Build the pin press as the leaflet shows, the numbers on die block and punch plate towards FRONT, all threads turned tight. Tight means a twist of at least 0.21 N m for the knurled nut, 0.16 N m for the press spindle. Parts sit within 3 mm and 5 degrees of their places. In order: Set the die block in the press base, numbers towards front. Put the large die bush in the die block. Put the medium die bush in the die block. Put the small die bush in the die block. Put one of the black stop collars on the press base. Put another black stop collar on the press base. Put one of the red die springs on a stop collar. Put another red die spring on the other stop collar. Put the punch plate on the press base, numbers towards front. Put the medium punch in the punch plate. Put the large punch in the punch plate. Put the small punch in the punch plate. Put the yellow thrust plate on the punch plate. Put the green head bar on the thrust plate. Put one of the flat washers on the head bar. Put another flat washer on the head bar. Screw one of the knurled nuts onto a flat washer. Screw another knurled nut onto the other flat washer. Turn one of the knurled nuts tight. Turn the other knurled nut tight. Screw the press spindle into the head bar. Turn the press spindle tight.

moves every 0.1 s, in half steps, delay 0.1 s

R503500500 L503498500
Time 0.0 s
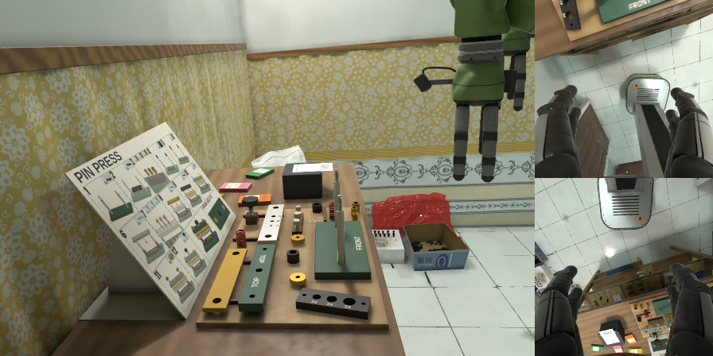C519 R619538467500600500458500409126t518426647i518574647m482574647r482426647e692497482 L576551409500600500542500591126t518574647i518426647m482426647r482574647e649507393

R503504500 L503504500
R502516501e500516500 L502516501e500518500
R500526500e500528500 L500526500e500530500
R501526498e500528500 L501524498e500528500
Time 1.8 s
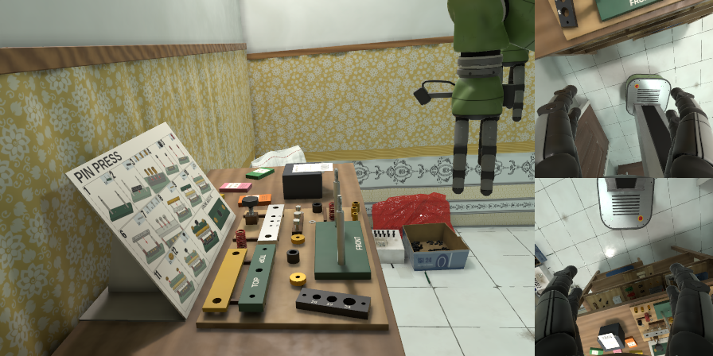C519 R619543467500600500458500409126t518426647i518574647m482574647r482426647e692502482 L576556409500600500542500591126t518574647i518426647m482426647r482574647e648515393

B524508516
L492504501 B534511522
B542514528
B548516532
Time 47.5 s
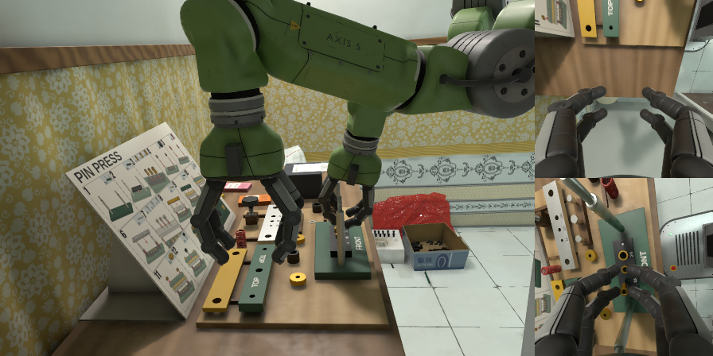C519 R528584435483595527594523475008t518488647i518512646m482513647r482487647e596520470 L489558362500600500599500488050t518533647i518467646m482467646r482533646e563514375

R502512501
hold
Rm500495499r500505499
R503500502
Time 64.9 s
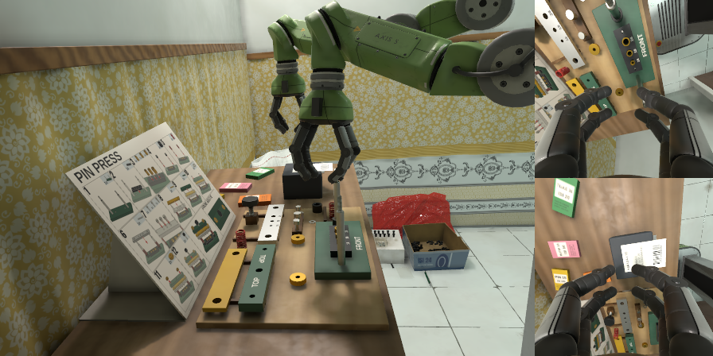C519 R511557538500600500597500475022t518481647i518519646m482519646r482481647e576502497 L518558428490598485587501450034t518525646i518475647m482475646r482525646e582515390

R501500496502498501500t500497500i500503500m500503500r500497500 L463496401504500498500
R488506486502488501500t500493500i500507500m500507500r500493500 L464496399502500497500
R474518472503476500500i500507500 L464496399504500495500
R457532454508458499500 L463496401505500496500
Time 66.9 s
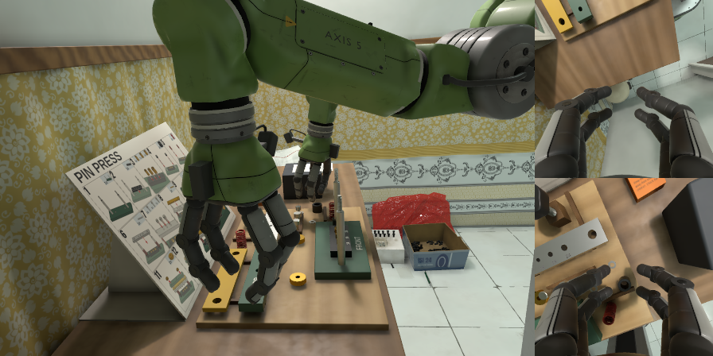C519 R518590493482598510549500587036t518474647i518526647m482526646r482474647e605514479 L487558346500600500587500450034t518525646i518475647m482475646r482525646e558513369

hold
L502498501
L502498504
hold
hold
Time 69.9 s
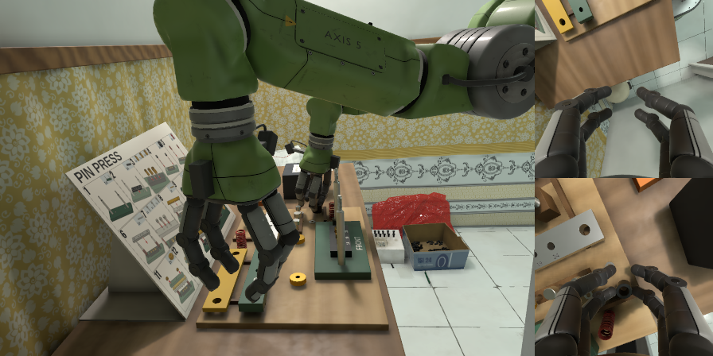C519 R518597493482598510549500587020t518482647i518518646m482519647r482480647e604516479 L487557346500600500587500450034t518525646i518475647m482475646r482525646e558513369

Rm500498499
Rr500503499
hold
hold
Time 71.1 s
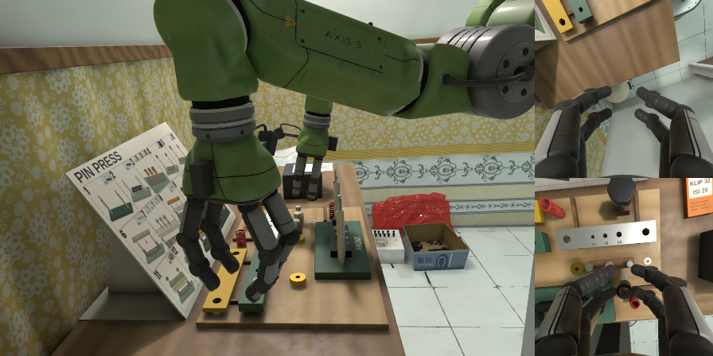C519 R513581473479598503514499599020t518482647i518518646m482519647r482481647e603512479 L487557346500600500587500450034t518525646i518475647m482475646r482525646e558513369

R495448402498446499500r500504499
R503450401498446499500
R513450401498448499500
R519450403498448499500
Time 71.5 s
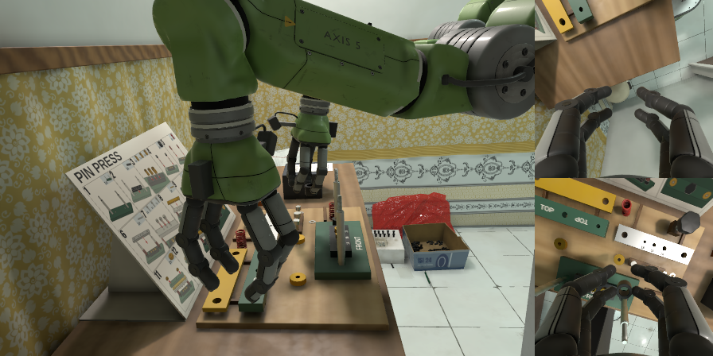C519 R511570452481598496474499596020t518482647i518518646m482519647r482481647e598509477 L487558346500600500587500450034t518525646i518475647m482475646r482525646e558513369

R525452406498448499500
R532454406498450499500m500496499
R534458407498452499500
R532468413498454499500
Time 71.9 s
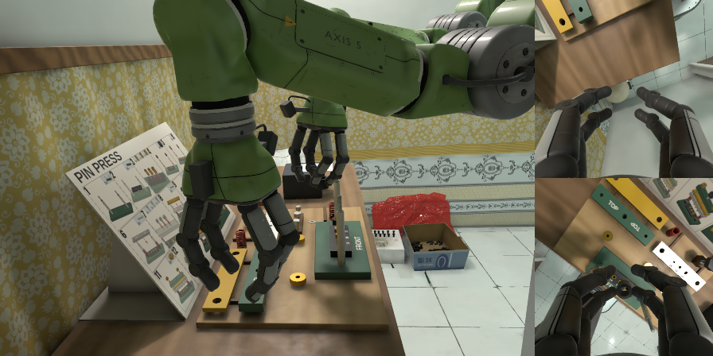C519 R517560431484598489440499580020t518482647i518518646m482519647r482482647e595505473 L487558346500600500587500450034t518525646i518475647m482475646r482525646e558513369

R525488436498466499500
R516508459498478499500
R509512482
R504508498
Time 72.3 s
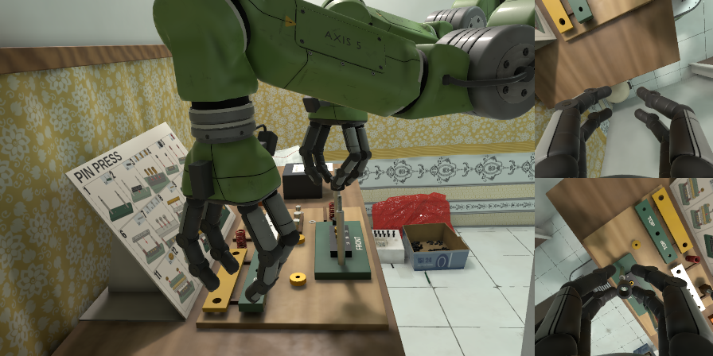C519 R522557416488598486421499561020t518482647i518518646m482519647r482482647e592503470 L487558346500600500587500450034t518525646i518475647m482475646r482525646e558513369

hold
hold
hold
Rm500495499r500504499
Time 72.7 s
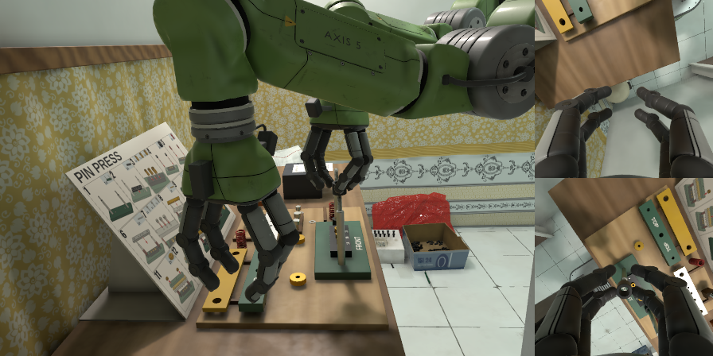C519 R522558416488598485420500561020t518482647i518518646m482519647r482482647e592504470 L487557346500600500587500450034t518525646i518475647m482475646r482525646e558513369

R502500501
R502508501498500499500
R503518502
R503530502m500496498
R503538502
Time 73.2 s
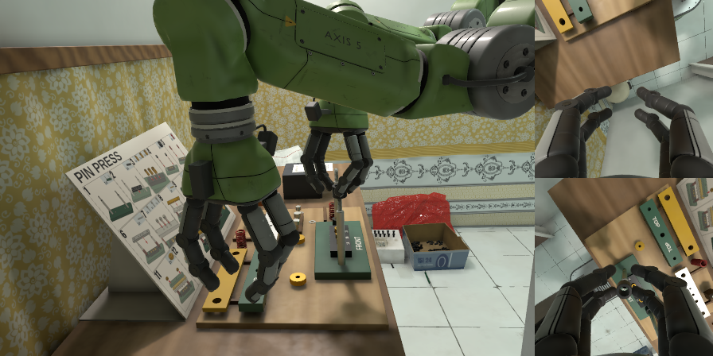C519 R522560416489598485420501561020t518482647i518518646m482518647r482481647e592505470 L487558346500600500587500450034t518525646i518475647m482475646r482525646e558513369

R503534502
R502526501
R502526501500500500500
R502532501502500497500
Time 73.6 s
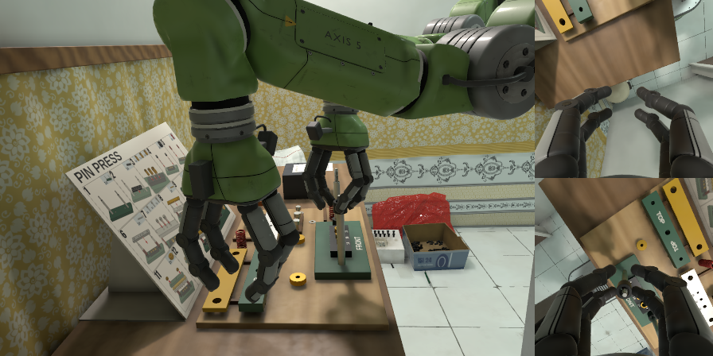C519 R522568416489598485420501561020t518482647i518518646m482518646r482481647e592507470 L487558346500600500587500450034t518525646i518475647m482475646r482525646e558513369

R500538500513500490500r500505499
R500540497525500481500m500495499
R498542496529500479500
R498542496530500478500
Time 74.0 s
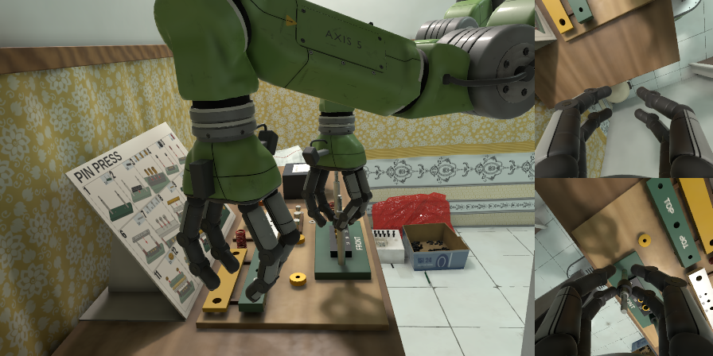C519 R522576416497600495420501561020t518482647i518518646m482519646r482482647e586507465 L487557346500600500587500450034t518525646i518475647m482475646r482525646e558513369

R500542497530500478500r500505498
R500540497526498480500
R501542498518498486500
R502542501509500495500
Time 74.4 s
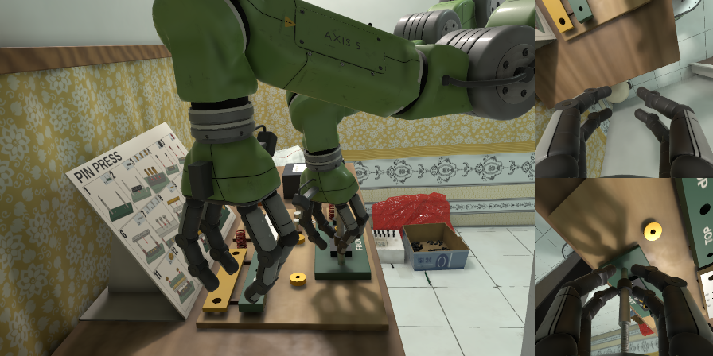C519 R522586415514598517420501560020t518482647i518518646m482519647r482482647e571504452 L487558346500600500587500450034t518525646i518475647m482475646r482525646e558513369

R503534502
R503524502t500497500i500503501m500497499r500502499
R502512501t500493500i500507500m500502499r500496499
Rm500504499r500495499
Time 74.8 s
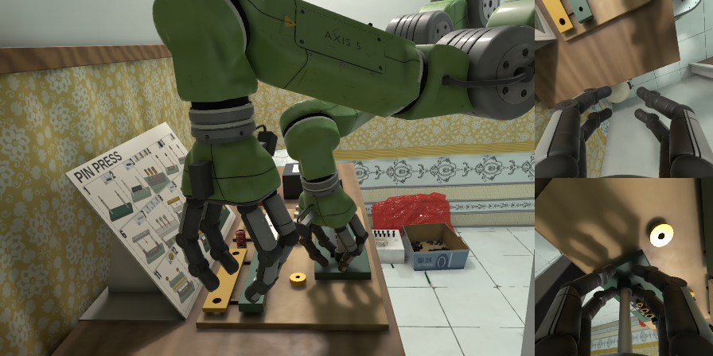C519 R522594415517596521420501561021t518481647i518518646m482519647r482482646e567505448 L487558346500600500587500450034t518525646i518475647m482475646r482525646e558513370

R502500501i500505500m500504499r500494499
Rm500504500r500496500
Rm500503501r500497501
hold
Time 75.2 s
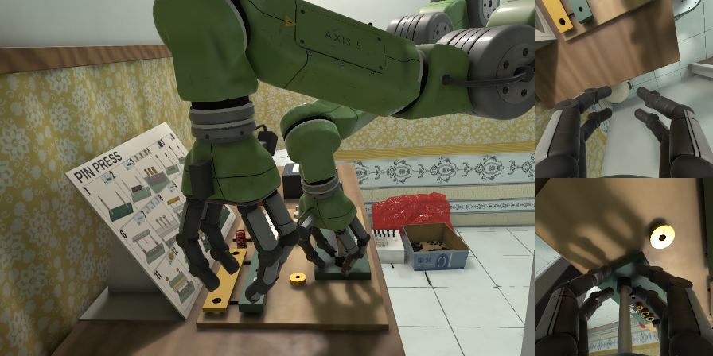C519 R522595415517596521420501561033t518475647i518524646m482523646r482476645e567505448 L487558346500600500587500450034t518525646i518475647m482475646r482525646e558513369

hold
Rm500501500
Ri500502500
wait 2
R502480501
R502458501
R502432501i500500501
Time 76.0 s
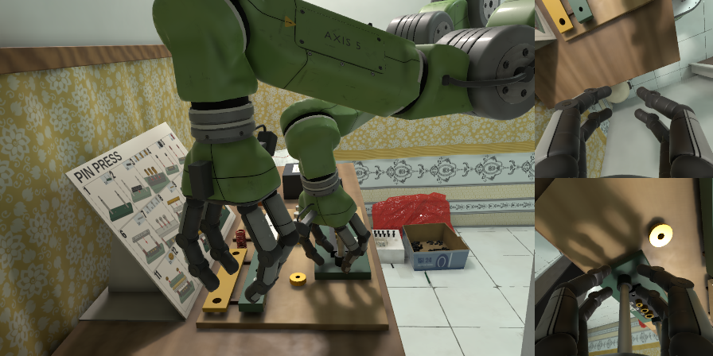C519 R522592415516597520420501560035t518475647i518526646m482525646r482475646e568505448 L487558346500600500587500450034t518525646i518475647m482475646r482525646e558513369

R503414502i500499500
R503402502
R504398505501502498500
R505400519497510500500
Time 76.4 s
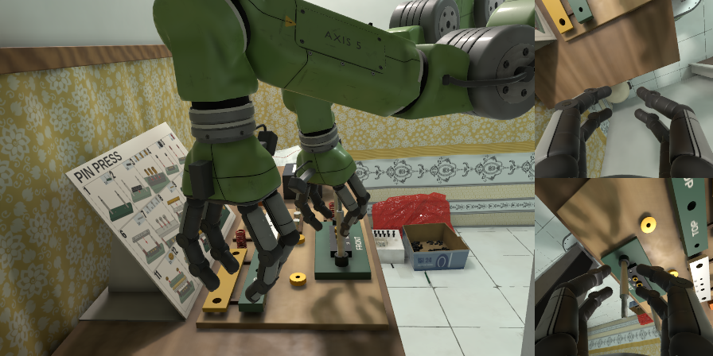C519 R522573415516597520420500561034t518475647i518525647m482525646r482475646e571499451 L487558346500600500587500450034t518525646i518475647m482475646r482525646e558513369

R505412539494522505500m500499500r500501500
R507438569490538510500
R511464594488552516500
R512486605487558520500
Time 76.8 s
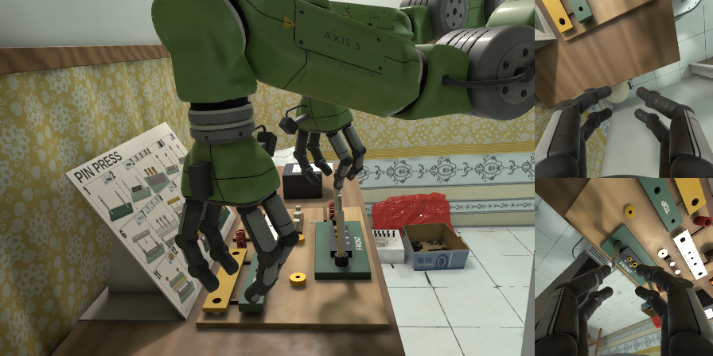C519 R522557426512599510435501576034t518475647i518525646m482525646r482475646e578494460 L486558346500600500587500450034t518525646i518475647m482475646r482525646e558513369

R514498607487560523500
R514504607490560525500
R513506604495560526500
R513506604498562526500
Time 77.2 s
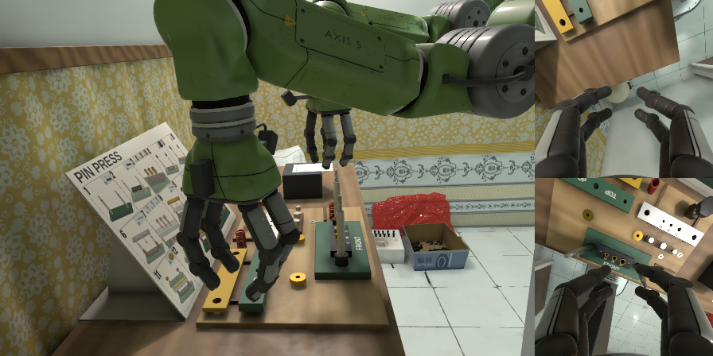C519 R524556448495600498474501597034t518475647i518525646m482524646r482475646e597499475 L487557347500600500587500450034t518525646i518475647m482475646r482525646e558513369

R513508604499562527500
R513518601504560528500
R512530595506556528500
R510556576507544520500
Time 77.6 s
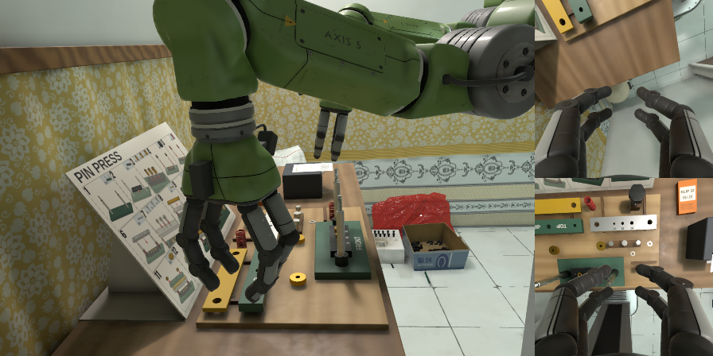C519 R526559470475597504519501598034t518475647i518525646m482524646r482476646e615504481 L487557346500600500587500450034t518525646i518475647m482475646r482525646e558513369

R507580553506532515500
R504594528504518508500
R503594510
R503574502
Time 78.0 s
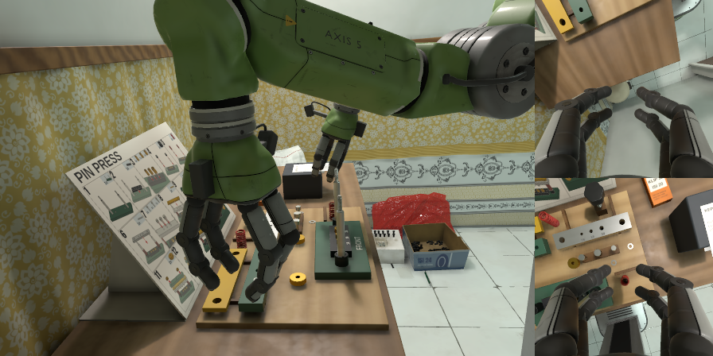C519 R526576480469594512537500593034t518475647i518525646m482524646r482476646e622510481 L487557346500600500587500450034t518525646i518475647m482475646r482525646e558513369

R503552502
R504526501
R503508500
hold
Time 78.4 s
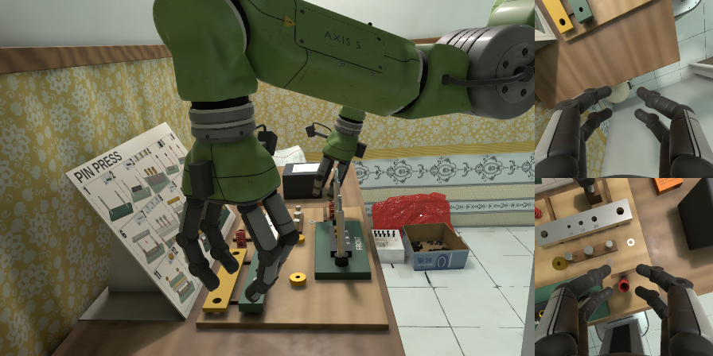C519 R527585480469594512537500593034t518475647i518525646m482524646r482476646e622513481 L487557346500600500587500450034t518525646i518475647m482475646r482525646e558513369

hold
R502516501
R503530500
R503532500
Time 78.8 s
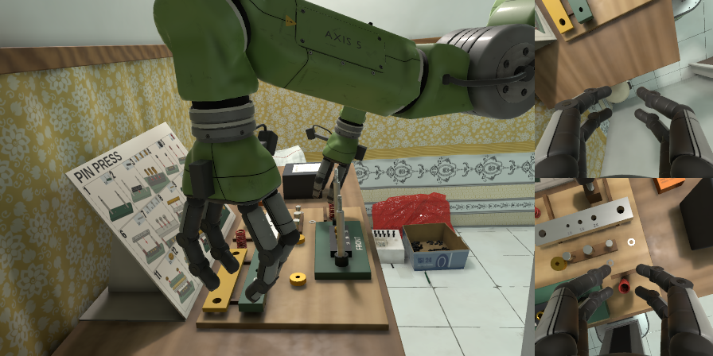C519 R527588480469594512538500593034t518475647i518525646m482524646r482476646e622514481 L487557346500600500587500450034t518525646i518475647m482475646r482525646e558513369

R500526500502500501500
R503516500
R503504500
hold
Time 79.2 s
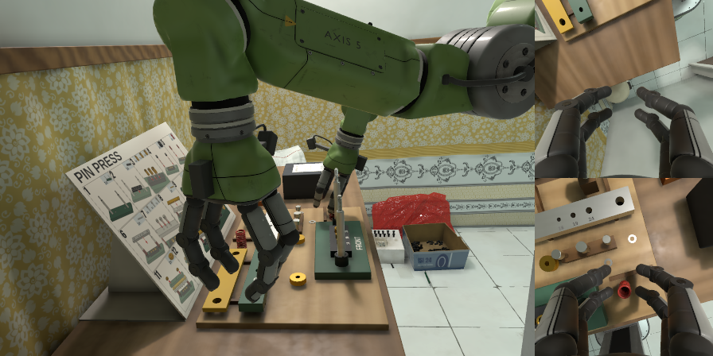C519 R527592479468594513538500593034t518475647i518525646m482524646r482476646e621516481 L487557346500600500587500450034t518525646i518475647m482475646r482525646e558513369

Rt500503500i500498500m500498500r500502500
Rt500506500i500495500m500495500r500504500
Rr500504500
Rt500505500i500495500m500495500r500504500
Rt500503500i500495500m500496500r500504500
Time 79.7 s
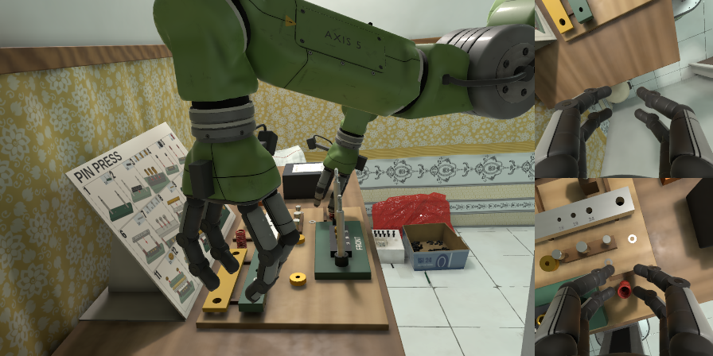C519 R527592479468594513538500593024t518481647i518521646m482520646r482479646e621516481 L487557346500600500587500450034t518525646i518475647m482475646r482525646e558513369

Rt500503499i500496499m500496499r500504499
Rt500508497i500489496m500489496r500511496
Rt500501500i500499500m500499500r500501500
Rt500504499i500495499m500494498r500506498
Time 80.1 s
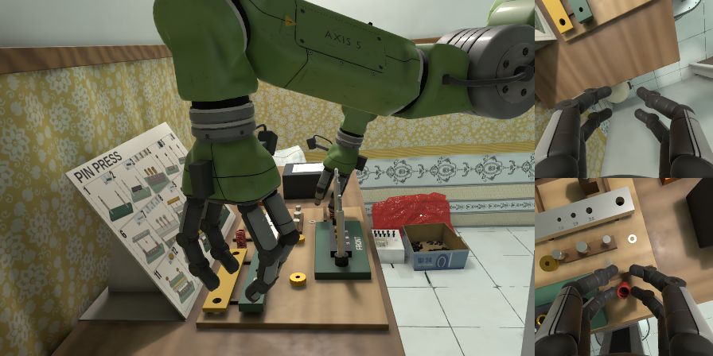C519 R527592479468594513538500593010t518487645i518513644m482516646r482483646e621516481 L487557346500600500587500450034t518525646i518475647m482475646r482525646e558513369

Rt500496501i500504502m500500501r500501501
Rt500497501
hold
hold
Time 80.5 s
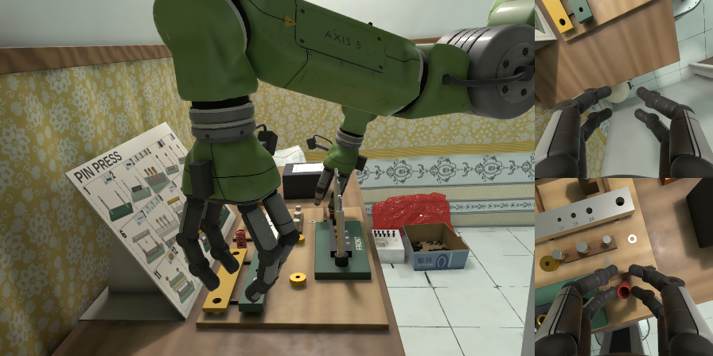C519 R526592479468594513538500593015t518484646i518515646m482518647r482482647e621516481 L487557346500600500587500450034t518525646i518475647m482475646r482525646e558513369

Rr500502500
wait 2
R502480501m500498500
R502458501
R502434501m500497499r500502499e509492502
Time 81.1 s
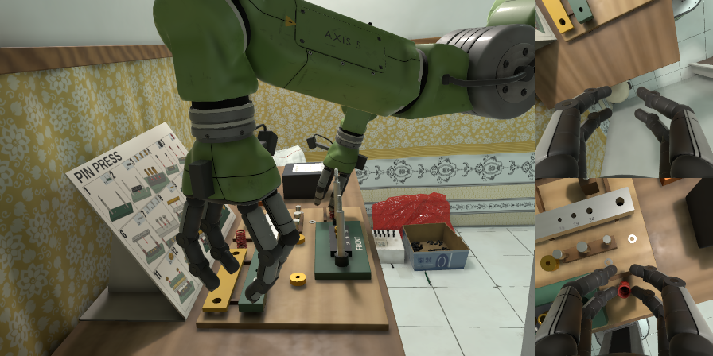C519 R526591480468594513538500593017t518483647i518516646m482518647r482482647e621515481 L487558346500600500587500450034t518525646i518475647m482475646r482525646e558513369

R503414500e509504502 Le500500500
R502402497r500503499
R502402491
R500406474500500500500
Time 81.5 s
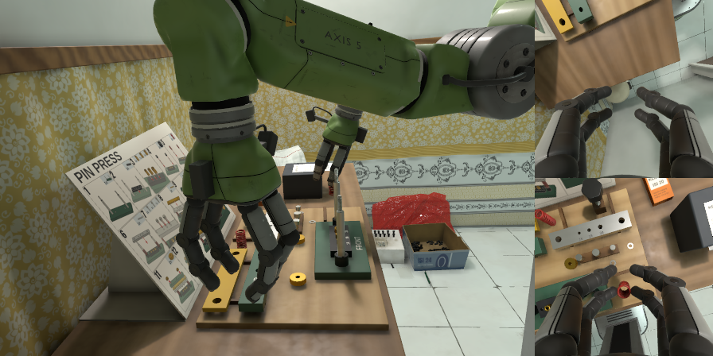C519 R527573479468594513537500593017t518483647i518516646m482517647r482482647e623514481 L487557346500600500587500450034t518525646i518475647m482475646r482525646e558513369

R500416454500500503500m500497499
R500434434502500504500
R502454426502500504500
R500476437502500504500
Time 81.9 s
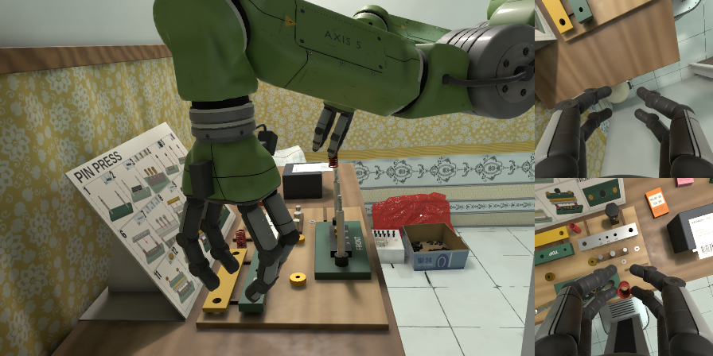C519 R526555470466593514537500593017t518483647i518516646m482517647r482483647e621510484 L487557346500600500587500450034t518525646i518475647m482475646r482525646e558513369

R500492457500500503500
R502502478499500502500r500504499
R502506494
Rm500497498
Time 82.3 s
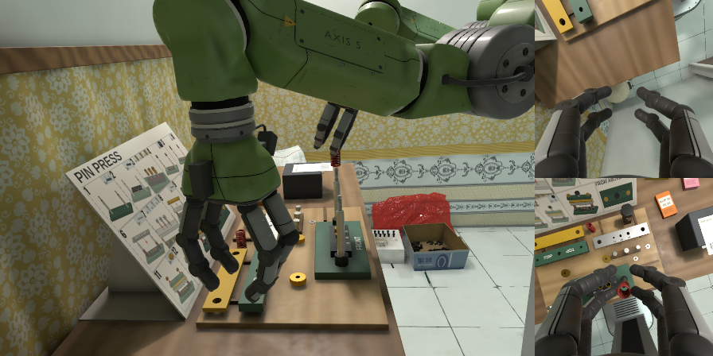C519 R526553460463592515538500593017t518483647i518516646m482517647r482483647e617510485 L487558346500600500587500450034t518525646i518475647m482475646r482525646e558513369

Rm500496498
Rr500504498
hold
hold
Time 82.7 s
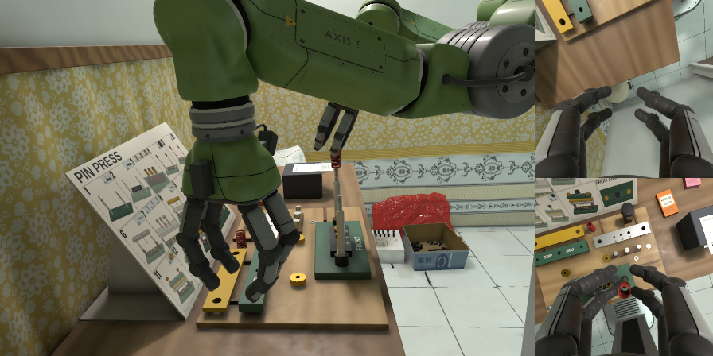C519 R526553460463592514537500593017t518483647i518516646m482517646r482483647e617510485 L487557346500600500587500450034t518525646i518475647m482475646r482525646e558513369

R504502501496500502500m500496499
R503508502492500501500e507510501
R503522502r500504499
R502532501
